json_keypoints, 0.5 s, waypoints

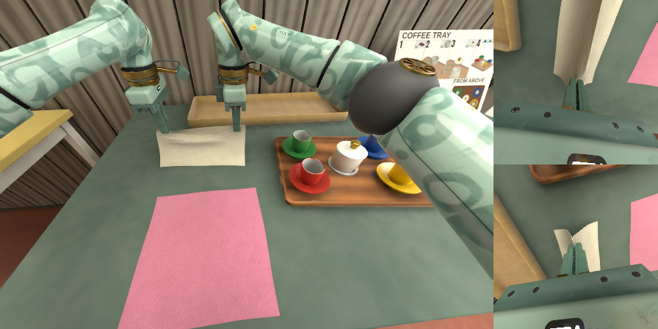R 665 -20 97, 0 -1 -100, -100 5 0, 2. L 675 179 98, 0 -1 -100, -100 5 0, 2. Base. Head -6 46. Camera 265 -8 355, 69 -7 -72, -10 -100 0
{"right": {"points": [665.1, -19.3, 217.5, 675.6, -20.9, 97.4, 653.5, -19.8, 97.5]}, "left": {"points": [674.7, 179.8, 217.8, 663.8, 179.5, 97.8, 685.8, 178.5, 97.8]}, "base": [0.0, 0.0, 0.000], "head": [-0.099, 0.801]}

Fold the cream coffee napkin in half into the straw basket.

{"right": {"points": [683.3, -37.3, 269.0, 717.8, -38.2, 153.5, 694.8, -37.7, 149.0]}, "left": {"points": [686.2, 161.7, 268.7, 699.3, 161.3, 148.9, 722.3, 160.7, 153.7]}, "base": [0.1, 0.4, 0.000], "head": [-0.098, 0.801]}
